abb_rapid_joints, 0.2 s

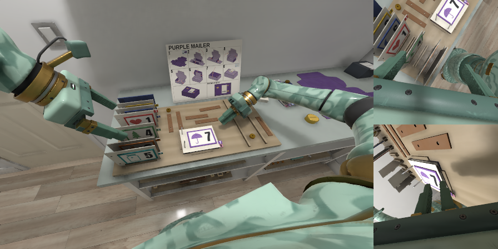R joints 60 71 -68 88 -71 86 -12, 438 -312 75, -8 80 -59, -29 -59 -75, 16. L joints 121 44 -96 121 130 -73 16, 416 68 266, 8 -46 -88, -99 -17 0, 110. Torso joints 296. Base. Head -21 51. Camera 154 -27 505, 58 -22 -78, -36 -93 0
T_ROB_R: MoveAbsJ [60.1,70.8,-68.2,87.7,-70.9,86.4,-11.9], vmax, fine, tool0;
T_ROB_R: g_MoveTo 16.4;
T_ROB_L: MoveAbsJ [120.7,44.0,-96.0,121.3,130.2,-73.0,16.2], vmax, fine, tool0;
T_ROB_L: g_MoveTo 110.0;
Set_torso [296.0];
Set_base [0.0,0.0,0.0];
Set_head [-21.0,51.2];

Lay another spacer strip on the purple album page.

T_ROB_R: MoveAbsJ [64.6,71.7,-69.1,94.5,-82.2,76.1,18.1], vmax, fine, tool0;
Set_base [0.1,0.0,0.0];
